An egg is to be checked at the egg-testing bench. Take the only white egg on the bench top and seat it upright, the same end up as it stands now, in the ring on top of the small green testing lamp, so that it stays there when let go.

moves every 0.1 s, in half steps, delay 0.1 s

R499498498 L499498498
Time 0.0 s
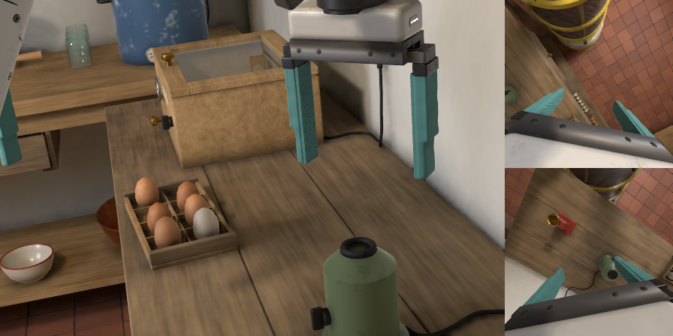C522 R520575427500600500417500555110e469493356 L408581482500600500417500555110e368488407

R493502510
R484508527502500499500
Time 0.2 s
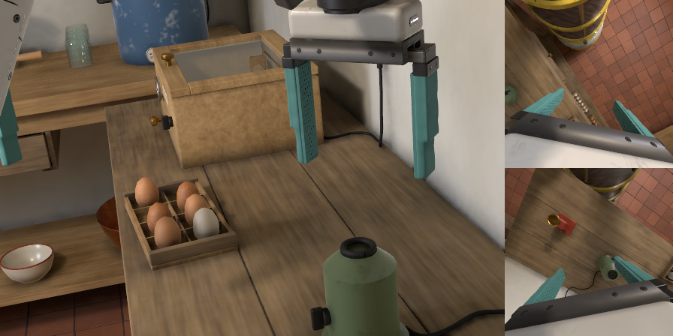C522 R520575427500600500417500555110e469493356 L408581482500600500417500555110e368488407

R473514552505498497500
R465520573509498496500
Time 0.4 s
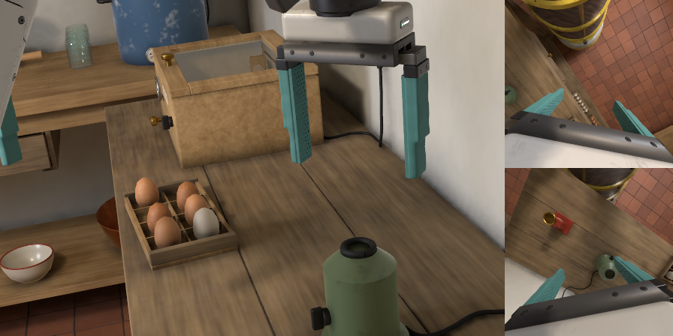C522 R518576431500600501416500555110e469493358 L408581482500600500417500555110e368488407

R460526585511496495500
R458528590510496493500
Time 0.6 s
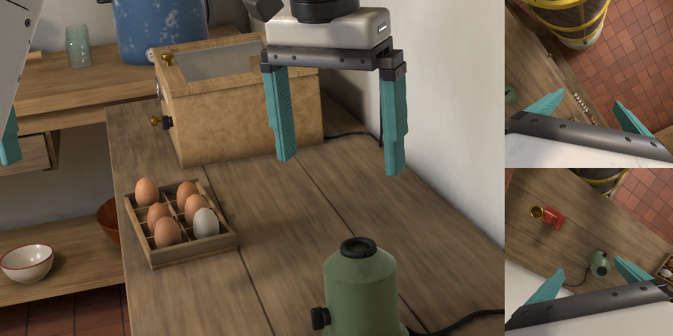C522 R514579440502600504416499554110e469494361 L408581482500600500417500555110e368488407

R456530591512496492500
R457530593515496493500
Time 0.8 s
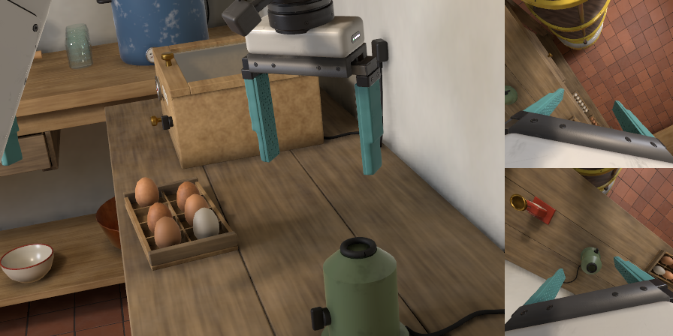C522 R510582450504600508415500553110e468496366 L408581482500600500417500555110e368488407

R458530590516496492500
R458532590516494492500
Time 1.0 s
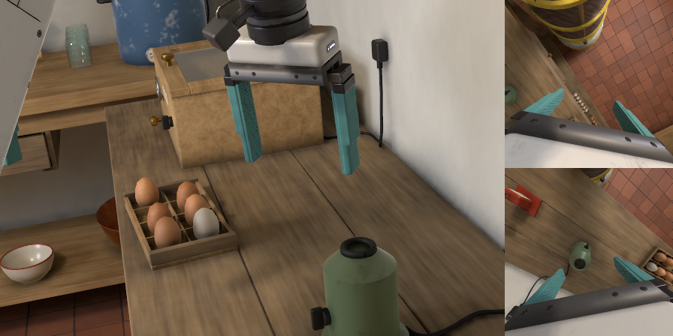C522 R505585460507599513414499551110e467498371 L408581482500600500417500555110e368488407

R458532590516494491500
R460532591517494490500
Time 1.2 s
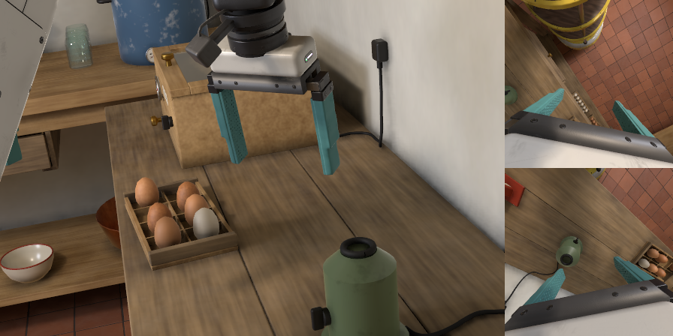C522 R501589470509598519413499549110e466500375 L408581482500600500417500555110e368488407

R460534591518494492500
R460534589518496492460
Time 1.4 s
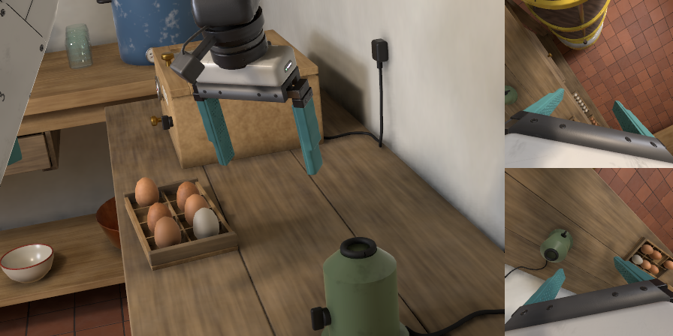C522 R496593481512596525412499547110e464503381 L408581482500600500417500555110e368488407

R460536589518496492460
R460534589518494492460
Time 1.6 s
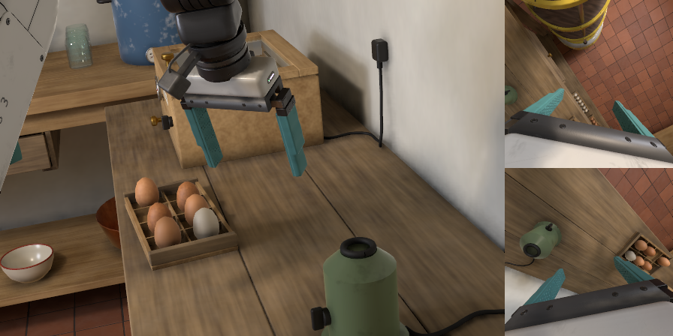C522 R492597491515594531411499546110e462506386 L408581482500600500417500555110e368488407

R460536586516494491500
R461536588516496491460
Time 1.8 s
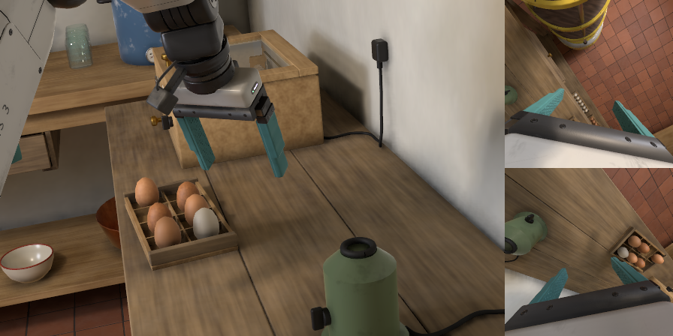C522 R487601501517592537410499544087e460509392 L408581482500600500417500555110e368488407

R461538588516496492477
R460540586516496492500
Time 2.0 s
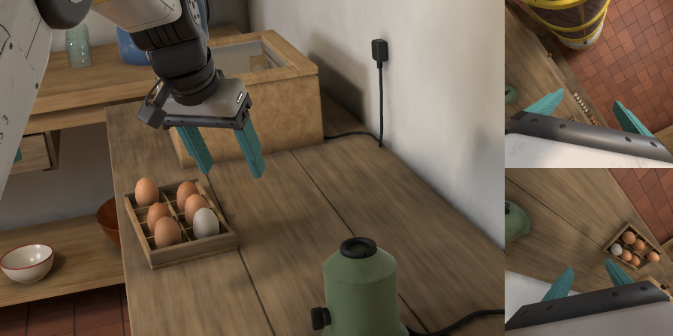C522 R483605511519589542409499543070e456514398 L408581482500600500417500555110e368488406

R462540586515496493500
R461542584513496494500
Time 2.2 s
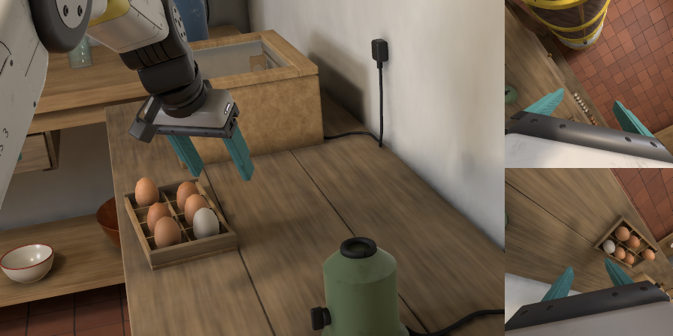C522 R478610520520586546409499541064e453520404 L408581482500600500417500555110e368488406

R464544580510496493500
R465544578508498494500
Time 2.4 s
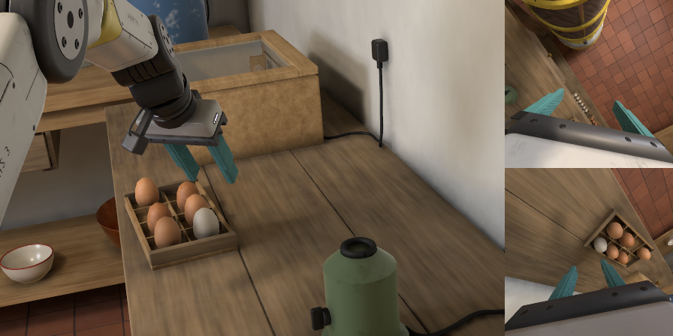C522 R474615530521584550408500540053e450528410 L408581482500600500417500555110e368488406

R471538562
R481528540
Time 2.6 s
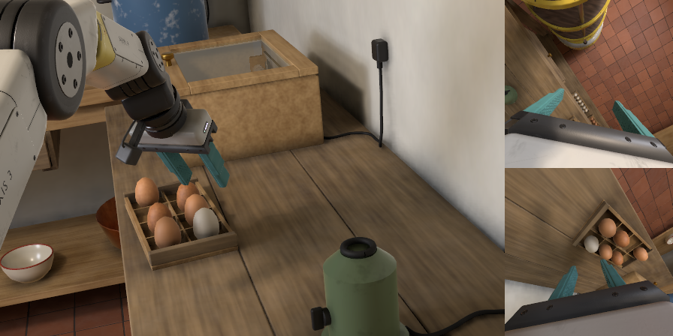C522 R470620538522583552408500539053e446538416 L408581482500600500417500555110e368488406

R492514521
R496504506
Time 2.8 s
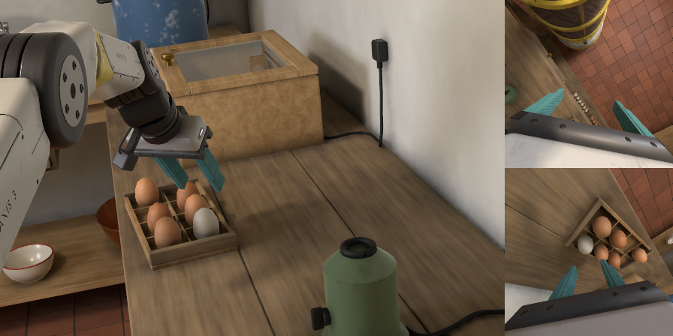C522 R468623542523582552408501539053e445545420 L408581482500600500417500555110e368488406

hold
hold
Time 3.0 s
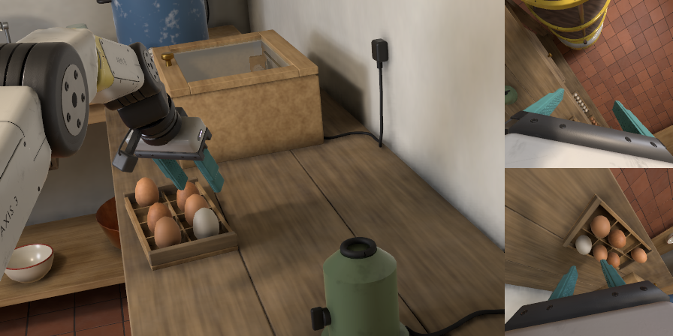C522 R468623543523582552408500539053e444548421 L408581482500600500417500555110e368488406

R503498497
hold
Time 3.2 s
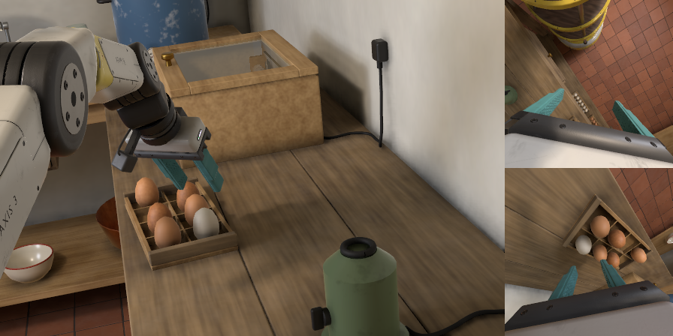C522 R468623543523582552408500539053e444547421 L408581482500600500417500555110e368488406

R502502495
R503516497503498501500
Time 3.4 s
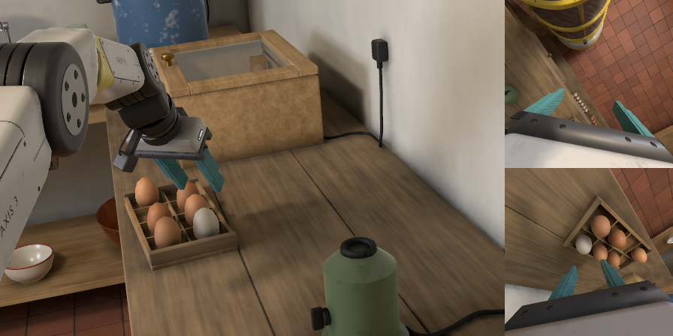C522 R468623543523582552408500539053e444548421 L408581482500600500417500555110e368488406

R503530497
R503544497
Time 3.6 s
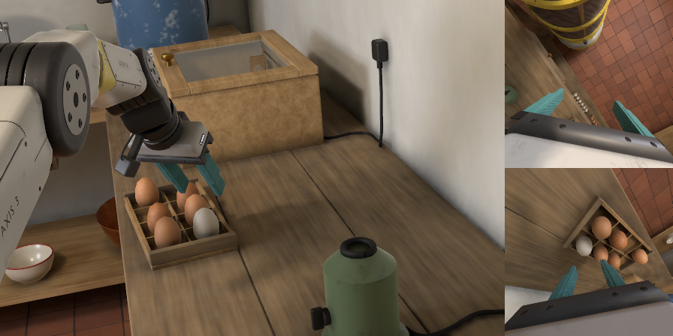C522 R469626543522582553408500539053e445548421 L408581482500600500417500555110e368488406

R501548497
R501544497
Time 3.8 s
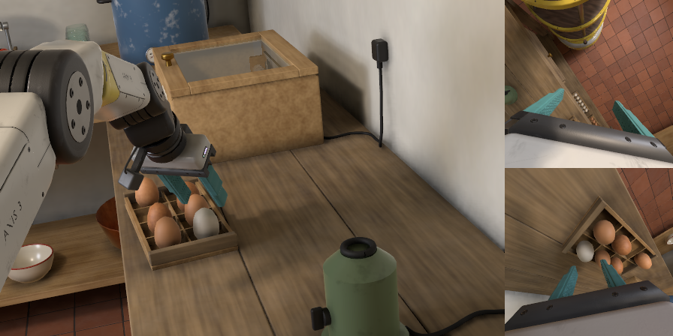C522 R469631543522582553408500538053e445550421 L408581482500600500417500555110e368488406

R500536496
R500526496
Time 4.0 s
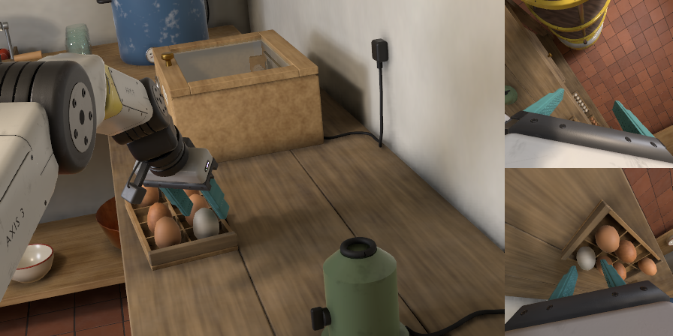C522 R469636543522582553408500538053e445552422 L408581482500600500417500555110e368488406

R500520496
R501508497
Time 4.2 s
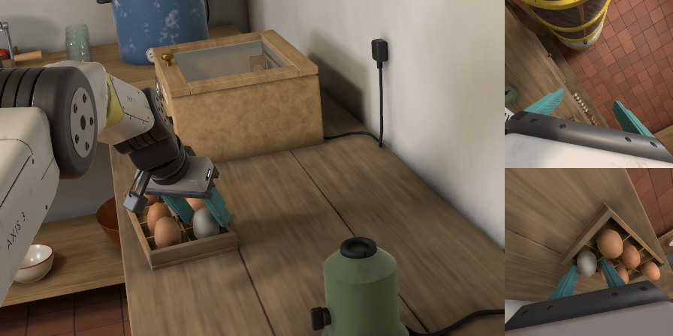C522 R469639543522582553408500538053e445554423 L408581482500600500417500555110e368488406

hold
hold
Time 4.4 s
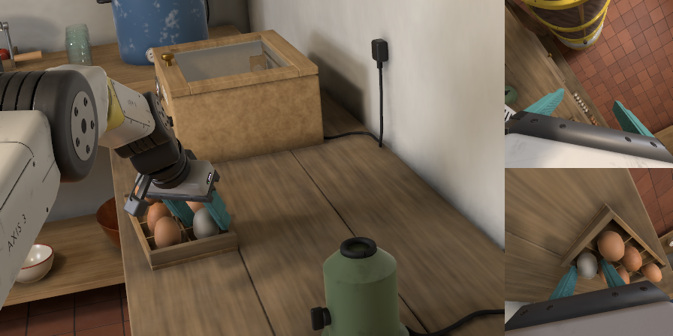C522 R469639543522582553408500538053e445555423 L408581482500600500417500555110e368488406

R500498496500500500497
hold
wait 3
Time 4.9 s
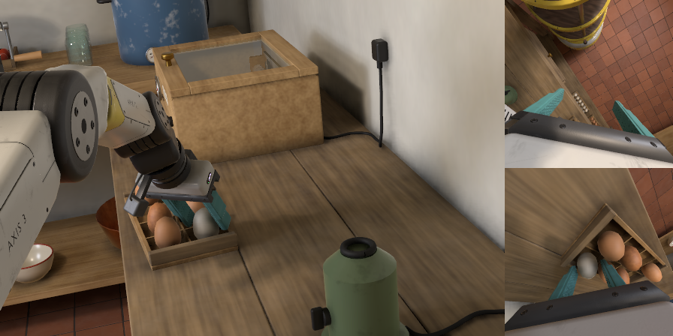C522 R469640543522582553408500538053e445555423 L408581482500600500417500555110e368488406

R501496497502500499497
hold
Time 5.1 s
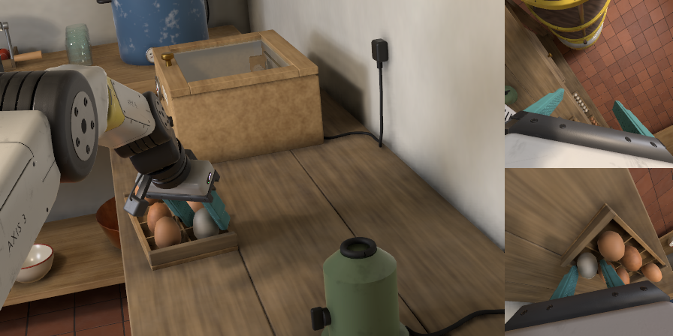C522 R469640543522582553408500538050e445555423 L408581482500600500417500555110e368488406

R498498496500500500497
hold
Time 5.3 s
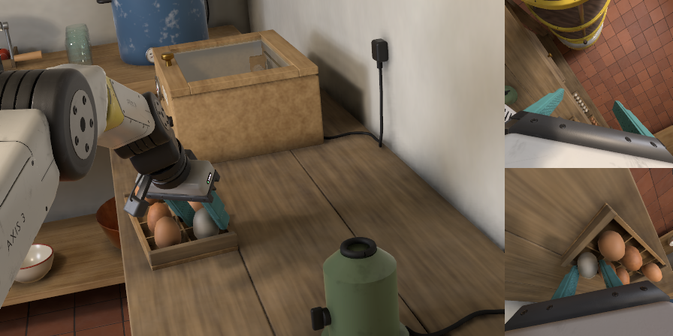C522 R469639543522581554408500538047e445554423 L408581482500600500417500555110e368488406

R499498498500500500497
hold
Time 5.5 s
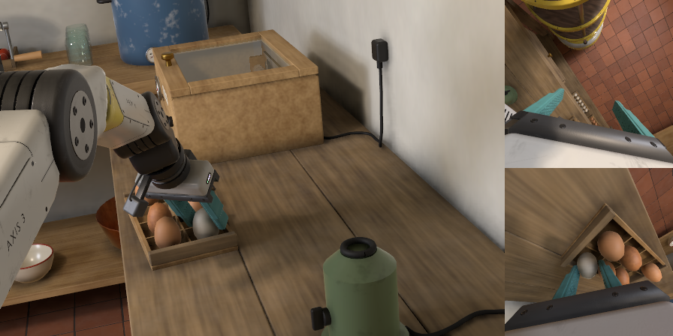C522 R469640543522582553408500538044e444555423 L408581482500600500417500555110e368488406

R500498496501500502497
hold
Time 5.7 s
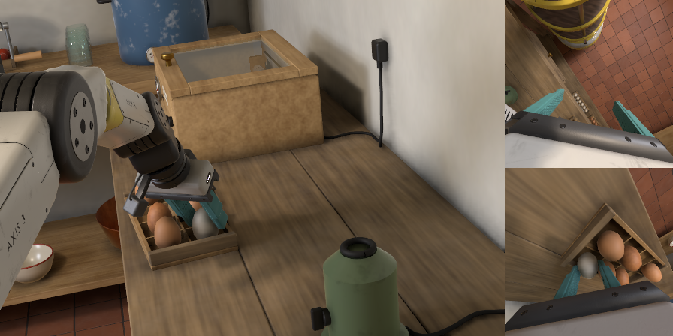C522 R469640543522582553408500538042e444555423 L408581482500600500417500555110e368488406

R500498496500500500500
hold
